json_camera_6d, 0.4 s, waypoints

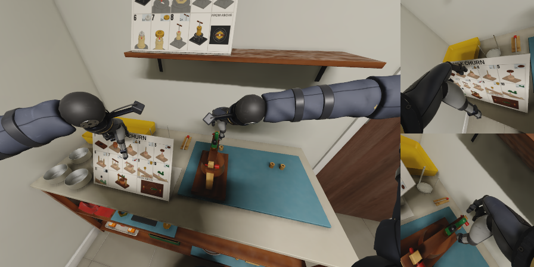R 67 -14 541, -6 62 78, -30 -76 58, 39, tips 15 9 124, 15 83 125, 6 44 74, -10 40 66, -22 39 59. L -270 39 480, 0 78 63, 41 57 -71, 96, tips 15 13 123, 24 -106 124, 6 -106 125, -10 -40 66, -21 -39 59. Base. Camera 648, 0 -78 -63
{"right": {"position": [0.067, -0.014, 0.541], "rotation": [-0.951, 0.201, -0.234, -0.303, -0.757, 0.579], "gripper": 0.039, "thumb": [0.015, 0.009, 0.124], "index": [0.015, 0.083, 0.125], "middle": [0.006, 0.044, 0.074], "ring": [-0.010, 0.040, 0.066], "little": [-0.022, 0.039, 0.059]}, "left": {"position": [-0.270, 0.039, 0.480], "rotation": [0.913, -0.260, 0.316, 0.409, 0.572, -0.711], "gripper": 0.096, "thumb": [0.015, 0.013, 0.123], "index": [0.024, -0.106, 0.124], "middle": [0.006, -0.106, 0.125], "ring": [-0.010, -0.040, 0.066], "little": [-0.021, -0.039, 0.059]}, "base": [0.000, 0.000, 0.000]}

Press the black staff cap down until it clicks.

{"right": {"position": [0.067, -0.014, 0.541], "rotation": [-0.951, 0.201, -0.234, -0.303, -0.757, 0.579], "gripper": 0.020, "thumb": [0.015, 0.021, 0.124], "index": [0.015, 0.070, 0.125], "middle": [0.006, 0.044, 0.074], "ring": [-0.010, 0.041, 0.066], "little": [-0.021, 0.039, 0.059]}, "left": {"position": [-0.270, 0.039, 0.480], "rotation": [0.913, -0.260, 0.316, 0.409, 0.572, -0.711], "gripper": 0.096, "thumb": [0.015, 0.013, 0.123], "index": [0.024, -0.105, 0.124], "middle": [0.006, -0.106, 0.125], "ring": [-0.010, -0.040, 0.067], "little": [-0.021, -0.039, 0.059]}, "base": [0.000, 0.000, 0.000]}
